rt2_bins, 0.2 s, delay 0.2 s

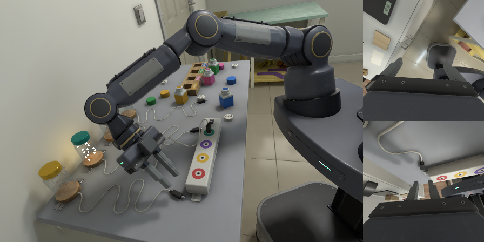R 562 2 902, -45 46 -77, -72 -70 0, 26. L 334 339 1073, 0 0 -100, 0 -100 0, 110. Base. Camera 542 347 1296, -9 -81 -58, -95 24 -19

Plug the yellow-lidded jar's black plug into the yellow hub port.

0 128 129 113 128 128 126 195 128 128 128 128 128 128 0 128 128 128
